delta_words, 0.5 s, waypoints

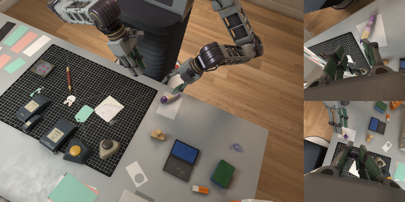R 10 672 533, 47 86 -20, -40 0 -92, 20. L 163 809 563, -50 87 1, 73 42 -54, 53. Camera 929, 8 86 50, 100 -9 0

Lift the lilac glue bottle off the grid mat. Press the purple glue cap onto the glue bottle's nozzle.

R right 0 close 20 L right 19 down 14 away 1 tipnear 16 cw 15 tipright 5
